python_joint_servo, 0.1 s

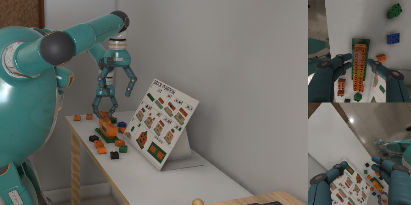R joints 85 96 -49 126 113 -98 -103, 338 -307 325, 1 1 -100, -92 39 -1, 56, tips 0 -37 146, 12 36 147, -12 36 147. L joints 78 70 -80 128 -100 76 89, 344 206 90, -4 -1 -100, 97 22 -4, 34, tips 0 26 145, 12 -25 147, -12 -25 147. Torso joints 469. Base. Camera 162 -1742 681, 20 94 -26, 98 -20 4
right.servo_j([1.483, 1.679, -0.848, 2.200, 1.978, -1.711, -1.790])
right.gripper.move(0.056)
right.move_thumb(0.000, -0.037, 0.146)
right.move_index(0.012, 0.036, 0.147)
right.move_middle(-0.012, 0.036, 0.147)
left.servo_j([1.362, 1.225, -1.390, 2.230, -1.744, 1.319, 1.546])
left.gripper.move(0.034)
left.move_thumb(0.000, 0.026, 0.145)
left.move_index(0.012, -0.025, 0.147)
left.move_middle(-0.012, -0.025, 0.147)
torso.move(0.469)
base.move(0.000, 0.000, 0.000)

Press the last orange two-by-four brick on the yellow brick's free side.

left.servo_j([1.361, 1.224, -1.390, 2.228, -1.745, 1.319, 1.546])
left.gripper.move(0.024)
left.move_thumb(0.000, 0.021, 0.145)
left.move_index(0.012, -0.020, 0.147)
left.move_middle(-0.012, -0.021, 0.147)
